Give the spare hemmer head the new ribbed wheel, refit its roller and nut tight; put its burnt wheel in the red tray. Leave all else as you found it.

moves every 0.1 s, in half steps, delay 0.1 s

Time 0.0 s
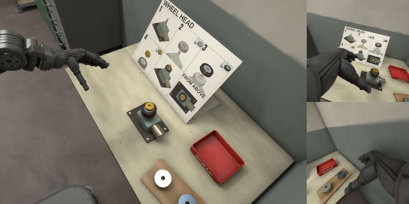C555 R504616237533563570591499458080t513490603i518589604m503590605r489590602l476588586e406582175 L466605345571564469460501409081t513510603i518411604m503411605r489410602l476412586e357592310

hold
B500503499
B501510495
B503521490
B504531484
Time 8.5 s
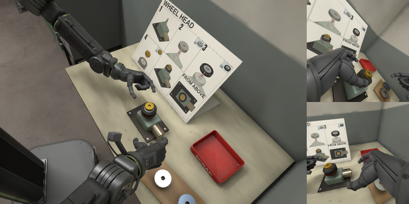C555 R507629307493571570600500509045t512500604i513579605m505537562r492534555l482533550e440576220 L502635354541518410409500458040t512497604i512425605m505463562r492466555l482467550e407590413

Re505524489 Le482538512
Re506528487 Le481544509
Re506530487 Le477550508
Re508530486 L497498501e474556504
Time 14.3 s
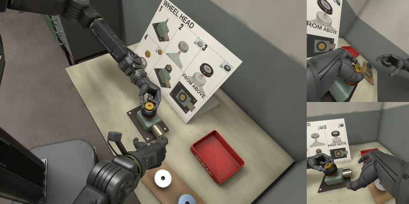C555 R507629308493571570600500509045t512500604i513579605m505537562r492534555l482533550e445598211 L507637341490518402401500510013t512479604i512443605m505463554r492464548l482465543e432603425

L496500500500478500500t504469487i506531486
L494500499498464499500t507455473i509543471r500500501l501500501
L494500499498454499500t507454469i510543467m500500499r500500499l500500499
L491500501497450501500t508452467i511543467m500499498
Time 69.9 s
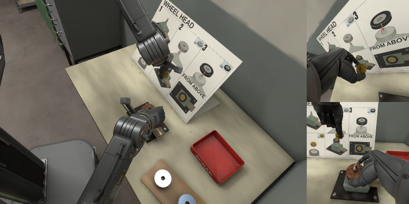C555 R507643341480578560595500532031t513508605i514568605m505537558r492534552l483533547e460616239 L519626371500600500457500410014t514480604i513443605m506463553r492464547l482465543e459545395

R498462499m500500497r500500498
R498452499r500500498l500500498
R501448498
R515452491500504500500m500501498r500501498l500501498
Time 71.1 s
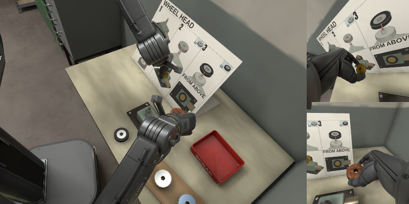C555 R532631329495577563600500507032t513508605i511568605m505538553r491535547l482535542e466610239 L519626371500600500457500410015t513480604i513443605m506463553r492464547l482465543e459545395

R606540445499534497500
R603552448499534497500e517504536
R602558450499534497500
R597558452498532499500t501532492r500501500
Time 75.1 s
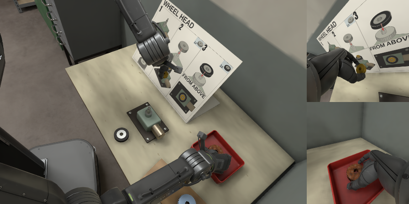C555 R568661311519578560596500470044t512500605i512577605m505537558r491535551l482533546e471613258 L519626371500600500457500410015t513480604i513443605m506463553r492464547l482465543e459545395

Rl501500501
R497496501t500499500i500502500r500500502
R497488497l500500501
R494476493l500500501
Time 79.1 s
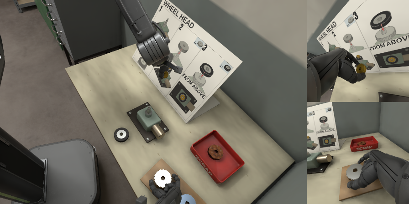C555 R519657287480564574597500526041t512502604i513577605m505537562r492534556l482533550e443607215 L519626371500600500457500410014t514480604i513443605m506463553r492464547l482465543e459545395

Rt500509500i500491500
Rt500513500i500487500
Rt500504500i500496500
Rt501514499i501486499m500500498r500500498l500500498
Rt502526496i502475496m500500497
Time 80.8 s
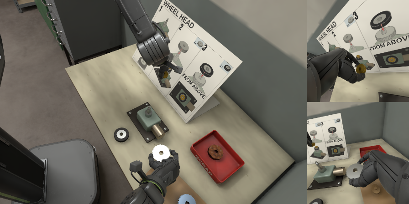C555 R516638303484565575598501521031t512510605i513570605m505537554r492534549l482534544e448597212 L519626371500600500457500410015t513480604i513443605m506463553r492464547l482465543e459545395

R468460626501514498500
R469478628501514498500
R470490626501514498500
R472500612502512501500r500501499
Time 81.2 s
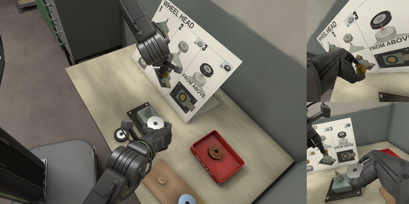C555 R511631323489564576599500515031t513510605i513570605m505538553r492535548l482535543e452610223 L519626371500600500457500410015t513480604i513443605m506463553r492464547l482465543e459545395

R476504587502510501500
R483506556
R489506530
hold
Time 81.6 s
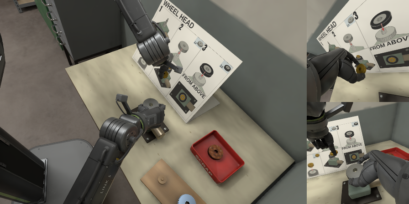C555 R507632339493564577600500509031t513510605i513570605m505538553r492535547l482535543e452621238 L519626371500600500457500410015t513480604i513443605m506463553r492464547l482465543e459545395

hold
hold
hold
R496502498e505496498
R496508498498498499500e504496495
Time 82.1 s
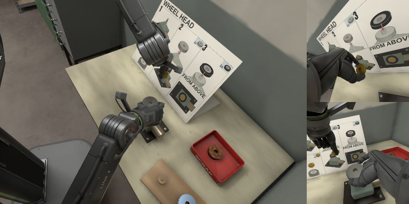C555 R507633341493564577600500508031t513510605i513570605m505538553r492535547l482535543e452622240 L519626371500600500457500410015t513480604i513443605m506463553r492464547l482465543e459545395

R496516498e502498496
R497524501e496500498
R497526501
R497528501
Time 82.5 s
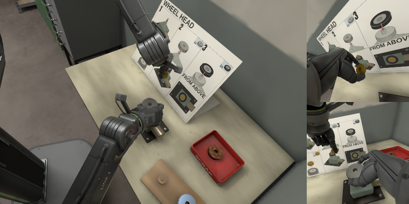C555 R507635340493564576600500509031t513510605i513570605m505538553r492535547l482535543e452622239 L519626371500600500457500410015t513480604i513443605m506463553r492464547l482465543e459545395

R498526499t502531492r499501500
R498524499
R497524501
R497522501
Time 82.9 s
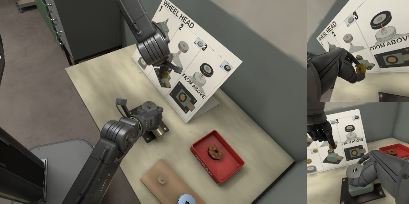C555 R507640340493564576600500509031t513510605i513570605m505538553r491536547l482535543e450623239 L518626371500600500457500410015t513480604i513443605m506463553r492464547l482465543e459545395

R497520501
R498514499
R498508499
hold
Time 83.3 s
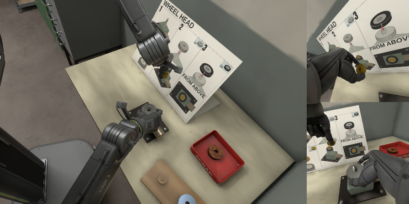C555 R507643340493564576600500509031t512510604i513570605m505538553r491536547l482535543e449624239 L519626371500600500457500410015t513480604i513443605m506463553r492464547l482465543e459545395

Lt503484496
R497500501
hold
hold
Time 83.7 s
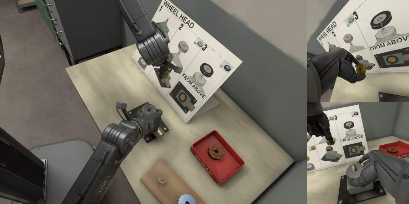C555 R507644340493564576600500509031t513510605i514570605m505538553r491536547l482535543e449624239 L518626371500600500457500410015t514480604i513443605m506463553r492464547l482465543e459545395

Rt501516498i501484498
Rt500499500i500499500
Ri500501500
Rt500499500i500501500
R497500501t500499500i500501500 Lt500484495
Rt500498500i500502500
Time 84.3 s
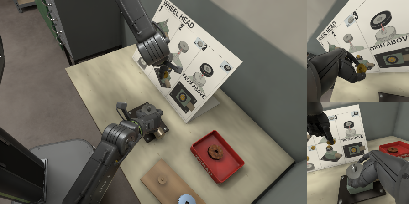C555 R507644340493564576600500509035t513507604i514572605m505538553r491536547l482535543e449624239 L519626371500600500457500410015t514480604i513443605m506463553r492464547l482465543e459545395

Rt500492500i500508500m500499503r500498502l500500501
Rt499494500i499507500m500499506r501497503l500499504
Rt499497500i499503500m500499506r500499505
Ri499498500m500500505r500500504
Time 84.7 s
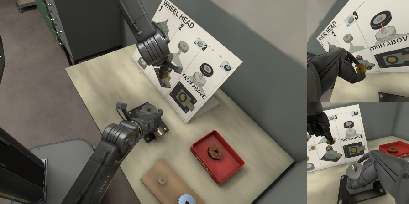C555 R507644340493564576600500509044t513501605i513579605m505537557r492534550l482534546e449624239 L518626371500600500457500410014t513480604i513443605m506463553r492464547l482465543e459545395

Rt500501500m500500503r500499503l500500501
Rr500499502l500500501
R499496497t500499500i500501500m500500502r500500502
R499490491m500500502l501500501
R499482478m500500502l501500501
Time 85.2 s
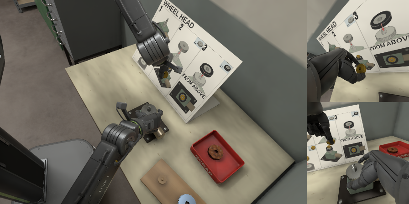C555 R507644340493564576600500509043t513501605i512577605m505536561r492533554l481534548e449624239 L518626371500600500457500410014t513480604i513443605m506463553r492464547l482465543e459545395

R499474462500498500500r500500501
R491478446498494499500m500501500l500500501
R481492433496490498500m500500499
R464514426494484498500
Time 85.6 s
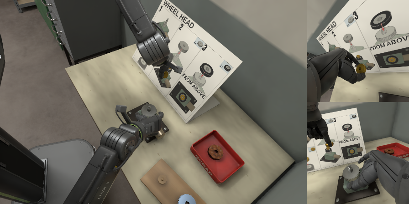C555 R507641335492565576599500510044t512500605i512578606m505537563r492533555l482534549e449621234 L518626371500600500457500410014t513480604i513443605m506463553r492464547l482465543e459545395

R445534424492480499500
R429548433492476499500
R419552446490476498500
R421548462492478499500
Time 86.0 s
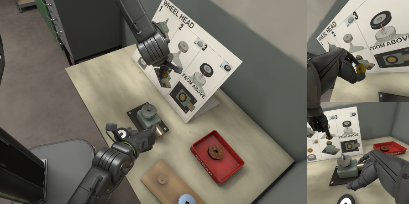C555 R499645323486568572598499520044t512500605i512578606m505536562r492533555l482534549e445612221 L518626371500600500457500410014t513480604i513443605m506463553r492464547l482465543e459545395

R436536477494482499500
R458524486496488500500
R475512493
R484506497
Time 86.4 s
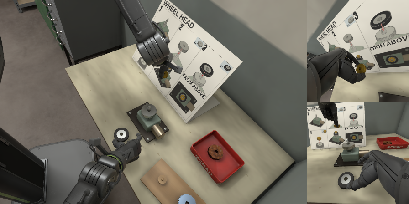C555 R488652318479570568595500530044t512500605i512578606m505536562r492533555l482534549e441607215 L518626371500600500457500410014t513480604i513443605m506463553r492464547l482465543e459545395

hold
R495500502500498500500
hold
hold
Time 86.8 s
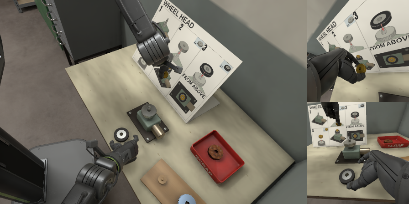C555 R487653317478571567595500531044t512500605i512578606m505536562r492533555l482534549e440607215 L518626371500600500457500410014t513480604i513443605m506463553r492464547l482465543e459545395

hold
R493506506l500499501
R490512513498502499500t500506501i500494501l501499500
R485524524t500501500i500499500l501500501
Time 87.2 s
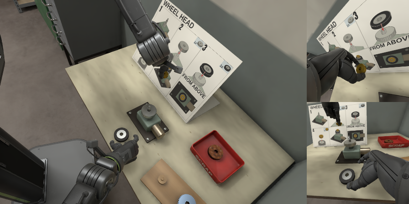C555 R487653317478571567595500532044t512500605i512578606m505536562r492533555l482533550e441607215 L519626371500600500457500410014t513480604i513443605m506463553r492464547l482465543e459545395

R484530532t500506500i500494500m500500499r500500499l500500499
R485534535500502500500t500499499i500502499m500500501r500501500l500500501
R486532533t500506500i500494500m500500499l500500499
R488526528t500497500i500503500m500500501r500500501l500500501
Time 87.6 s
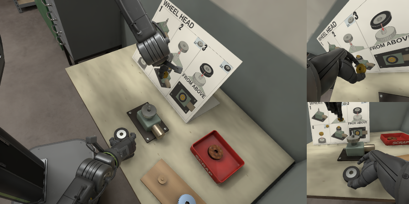C555 R485658322478571567595500531038t513504605i512574605m505536562r492534555l482533550e439613219 L518626371500600500457500410014t513480604i513443605m506463553r492464547l482465543e459545395

R491518520
hold
R495504507
hold
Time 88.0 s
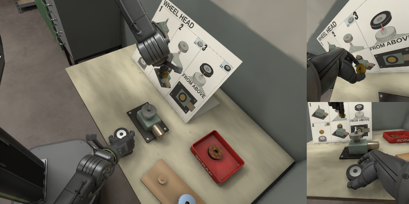C555 R484661325478571567595500531041t513502605i512576606m505536563r492534556l482533550e437617222 L518626371500600500457500410014t513480604i513443605m506463553r492464547l482465543e459545395

R497500501t500501500i500499500
Rt500507500i500493500
Rt500511500i500490500
Rt500510500i500490500
Rt500498500i500501500
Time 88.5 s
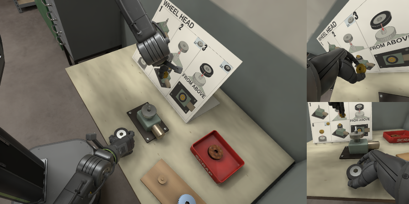C555 R483661325478571567595500530034t513507605i512571606m505536563r492534556l482533550e437618223 L518626371500600500457500410014t513480604i513443605m506463553r492464547l482465543e459545395

Rt500507499i501492499m500500498r500500499l501500499
Rt501517498i502482498m500500497r500500497l501500498
Rt501524497i502477496
Rm500500497r500500497l501500498
R497494501t502526495i503475495l501500498
R497486501m500500497r500500498l500500498e511492496
R497470501r500500498l500500498
R499454502
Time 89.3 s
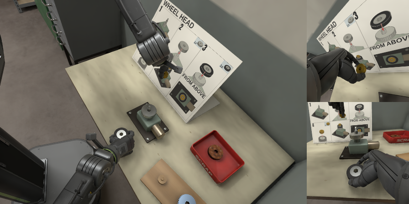C555 R483661325478571567595500530031t512509605i514569606m505536558r492533552l483533547e437617222 L518626371500600500457500410014t513480604i513443605m506463553r492464547l482465543e459545395

R507434503i501474494m500500497r500500498l500500498
R517418505
R535406509
R552400516500498500500t503525495i502475495m500501498r500501498l500501499
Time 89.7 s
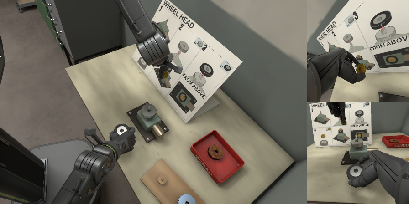C555 R485652325479571567595500530031t512509605i513569605m505537554r492533549l482533545e440614221 L518626371500600500457500410014t513480604i513443605m506463553r492464547l482465543e459545395

R564404523
R571412533501496498500
R573432549
R572454561
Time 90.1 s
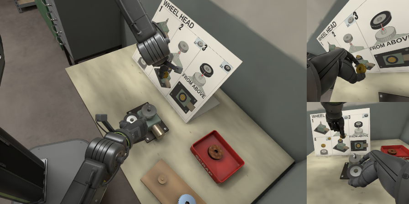C555 R494637329478571567595500531031t513509604i512569605m505538553r492534548l482534544e450610223 L519626371500600500457500410014t513480604i513443605m506463553r492464547l482465543e459545395

R559478565500498500500t501525495r499501499l500501499
R545494556
R527502540
R513506521
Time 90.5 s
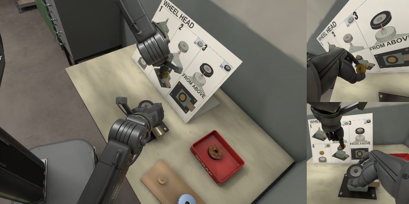C555 R505632338477571567594500533031t513509604i512569605m505538553r491535547l482535543e460612234 L519626371500600500457500410014t513480604i513443605m506463553r492464547l482465543e459545395

hold
R499502502
hold
hold
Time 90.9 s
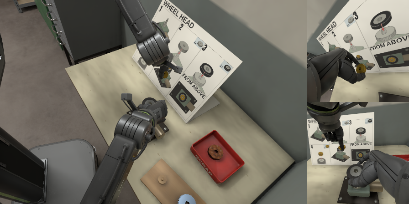C555 R507633341477571567594500533031t513509604i512569605m505538553r491535547l482535543e461613237 L518626371500600500457500410014t513480604i513443605m506463553r492464547l482465543e459545395

R497502503500498500500
R497506503
R497512503500496500500
R498518504t500525496r500501500
R498522504
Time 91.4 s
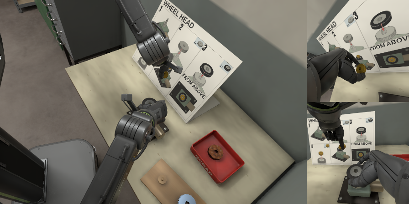C555 R507634341476571566594500534031t513509604i512569605m505538553r491535547l482535543e461613237 L519626371500600500457500410014t513480604i513443605m506463553r492464547l482465543e459545395

R497524501
R497524501
R497522501
R497518501
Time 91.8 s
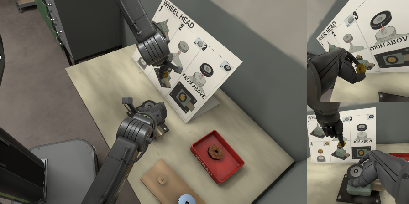C555 R507638341476571566594500535032t512509605i512569605m505538553r491536547l482535543e460614237 L519626371500600500457500410014t513480604i513443605m506463553r492464547l482465543e459545395

R497512501
R497506501
hold
hold
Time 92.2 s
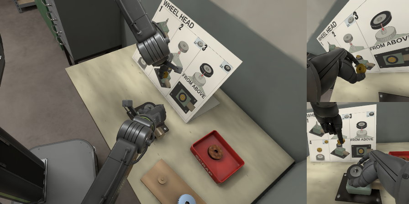C555 R507640341476571566594500535032t512509605i512569605m505538553r491536547l482535543e460615238 L518626371500600500457500410014t513480604i513443605m506463553r492464547l482465543e459545395

R497502501t500513499i501487499
Rt499500500i499500500
Rt500499500i500501500
Rt500499500i500501500
Rt500498500i500501500
Rt500498500i500502500
Rt500494500i500507500m500499504r500500502l500499503
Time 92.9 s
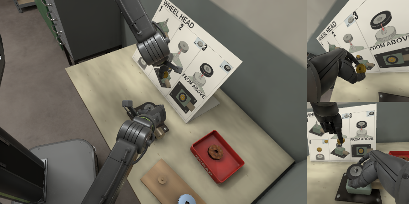C555 R507641341476571566594500535036t512506605i512571605m505538553r491536547l482535543e460615238 L519626371500600500457500410014t513480604i513443605m506463553r492464547l482465543e459545395

Rt500496500i500505500m500499506r500499503
Ri501503500m500499507r500498506l501498503
Rm500500505l501499504
R499496497t500498500i500502500m500500503r500500503
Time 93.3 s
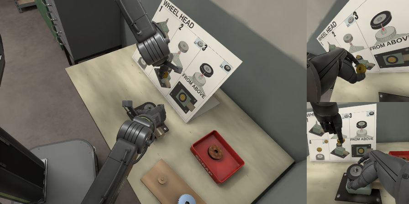C555 R507641341476571566594500535042t512501605i512577605m505536559r491534552l482533546e460615238 L518626371500600500457500410014t513480604i513443605m506463553r492464547l482465543e459545395

R501490492i500502500m500500502r500500502
R503480482r500500502l500500502 L493498495500502500500
R506468470e509470473 L490500483500504500500
R506462455501502498500 L482500462500508500500
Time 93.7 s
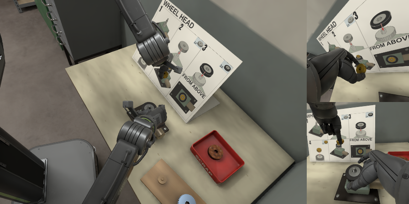C555 R507639339476571566594500534045t512499605i513579605m505536562r491534555l482533550e460614237 L518626370500600500457500410014t513480604i513443605m506463553r492464547l482465543e459545395

R505460437500508500500 L472502438500514500500
R500464419500514500500 L464504417500520500500
R492470403500520500500 L458504404500524500500e510498452
R487474394500524500500 L458504399500524500500e510504450
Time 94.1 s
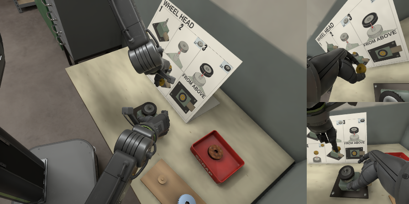C555 R509633329479571567596500530045t512499605i513579605m505536562r491534555l482533550e458608228 L514627360500600500450500413014t513480604i513443605m506463553r492464547l482465543e460545391

R485478393500526500500 L459506402499524502500e512518457
R486482407500522500500 L464510417499520502500
R488488427500518500500 L472514438499516502500
R491490455 L482516462500510500500
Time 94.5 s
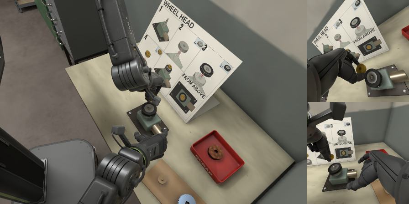C555 R507629312489571570599500516045t512499605i513579605m505536562r491534555l482533550e450600215 L508628345500600500439500421014t513480604i513443605m506463553r492464547l482465543e462546384

R495494476500506500500 L489516480t500485496
L494510493498502499500
hold
hold
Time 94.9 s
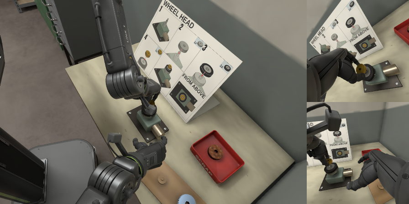C555 R507629307491571570599500513045t512499605i513579605m505536562r491534555l482533550e446595210 L507631341500600500437500423014t512480604i513443605m506463553r492464547l482465543e462548381

hold
L497502503
L497506503
L497510503
L497512503e504518502
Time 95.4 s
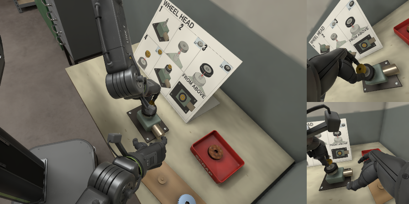C555 R507629307491571570599500513045t512499605i513579605m505536562r491534555l482533550e446595210 L507631341500600500437500423014t512480604i513443605m506463553r492464547l482465543e462549381

L497514503
L497514503
L498512504
L497510503
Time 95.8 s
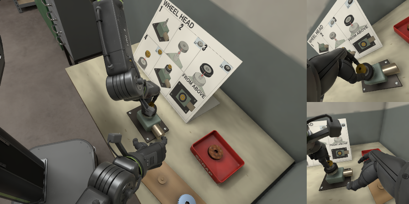C555 R507629307491571570599500513045t512499605i513579605m505536562r491534555l482533550e446595210 L507634341500600500437500423014t512480604i513443605m506463553r492464547l482465543e463551382

L497510503500506500500t502484496
L497504501500518500500e500510515
L498500499500558500500
L500500500500598500500
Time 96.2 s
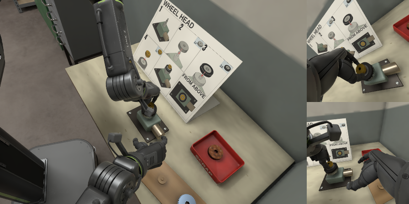C555 R507629308491571570599500513045t512499605i513579605m505536562r491534555l482533550e446595210 L507635342500600500434500424014t511480604i513443605m506463553r492464547l482465543e463552383

L498500499500630500500e478506608
L498500499498642499500e469522624
L498500499498646499500
L498500499498644499500
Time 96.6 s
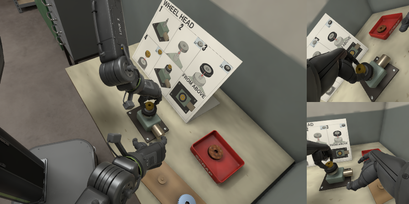C555 R506629307491571570599500513045t512499605i513579605m505536562r491534555l482533550e446595210 L507635341499600501403499476014t512480604i513443605m506463553r492464547l482465543e460552397

L498498499498620499500t504484496
L498498499498594499500e485470520
L498500499498572499500
L496500498498564499500
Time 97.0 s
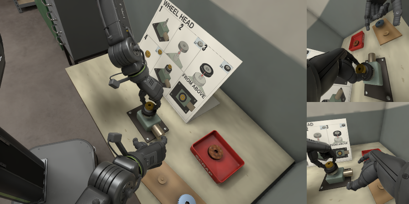C555 R507629308491571570599500513045t512499605i513579605m505536562r491534555l482533550e446595210 L507635341499600501411499546014t513480604i513443605m506463553r492464547l482465543e456551408

L496500498498560499500e507448453
L498498499498554499500e506478476
L501498498499550497500e500534520
L501498498498548499500
